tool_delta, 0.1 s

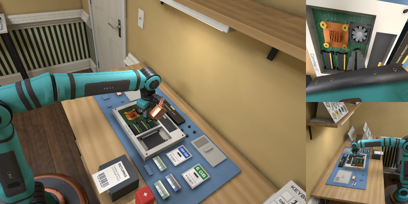R 24 695 668, 1 100 0, 60 -1 80, 3. Base. Camera 743, 6 67 74, 100 -8 0

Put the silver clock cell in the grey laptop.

R501500510500500500503 B500500500
